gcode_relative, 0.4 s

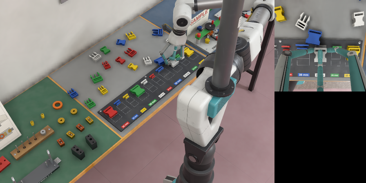R 389 -382 33, 12 -1 -99, -58 -81 -6, 34, tips 0 -27 200, 24 15 200, 14 -8 183. Camera -310 765 1362, 41 -51 -76, -79 -61 -1

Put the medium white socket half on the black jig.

G91 G1 X0.4 Y0.8 Z-7.1 A-0.4 B0.4 C-0.6 S19.4
